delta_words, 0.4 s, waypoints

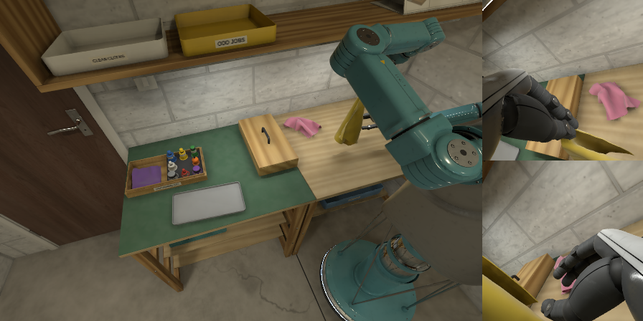R 518 671 793, -94 15 -30, -30 0 95, 30, tips 15 25 124, 21 69 126, 4 70 126. L 440 449 757, 3 100 5, 83 0 -56, 0, tips 14 -45 125, 22 -50 126, 3 -50 126. Base. Camera 1609, -4 75 66, 100 6 0

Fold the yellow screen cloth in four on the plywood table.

R left 24 down 3 away 7 tipnear 1 ccw 4 tipleft 2 open 1t500500500i500500500m500500499 L tipaway 0t504475489i497519491m501510494 B500500500
